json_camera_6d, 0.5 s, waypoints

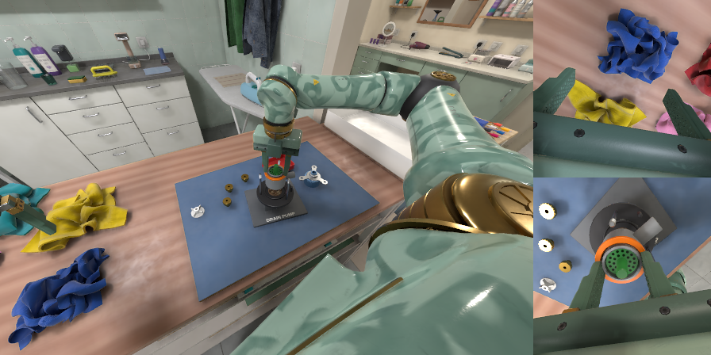R 26 -24 501, 0 69 72, 97 17 -16, 46. L -461 123 311, 0 70 72, -77 46 -44, 110. Base. Head -40 46. Camera 515, 0 -70 -72
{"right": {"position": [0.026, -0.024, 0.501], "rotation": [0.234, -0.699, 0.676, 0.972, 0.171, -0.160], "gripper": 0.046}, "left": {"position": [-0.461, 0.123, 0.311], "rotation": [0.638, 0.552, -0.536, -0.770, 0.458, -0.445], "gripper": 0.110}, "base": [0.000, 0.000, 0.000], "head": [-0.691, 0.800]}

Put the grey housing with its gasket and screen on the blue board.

{"right": {"position": [0.018, -0.101, 0.407], "rotation": [0.234, -0.700, 0.674, 0.972, 0.164, -0.166], "gripper": 0.036}, "left": {"position": [-0.461, 0.123, 0.311], "rotation": [0.638, 0.553, -0.536, -0.770, 0.458, -0.445], "gripper": 0.110}, "base": [0.000, 0.000, 0.000], "head": [-0.691, 0.800]}
